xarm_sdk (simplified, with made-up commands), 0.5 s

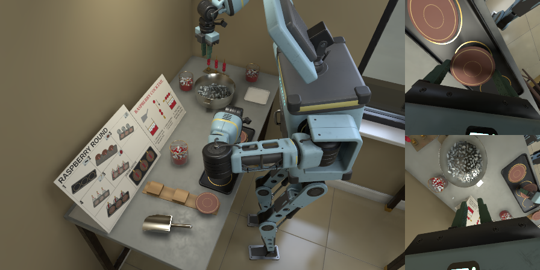R 420 -332 1186, 0 1 -100, -70 71 1, 24. L 293 2 916, -1 1 -100, -34 94 1, 97. Base. Camera 376 900 1970, 3 -68 -74, -100 -6 1
right.set_servo_cartesian([420.2, -332.2, 1186.4, 179.6, 0.6, -135.4])
right.set_gripper_position(188)
left.set_servo_cartesian([292.9, 2.0, 916.3, 179.6, -0.2, -159.9])
left.set_gripper_position(747)
base.move(0.0, 0.0, 0.0)

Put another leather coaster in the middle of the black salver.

right.set_servo_cartesian([420.1, -332.2, 1186.6, 179.6, 0.6, -135.4])
left.set_servo_cartesian([292.9, 1.7, 878.5, 179.8, -0.1, -160.0])
left.set_gripper_position(699)
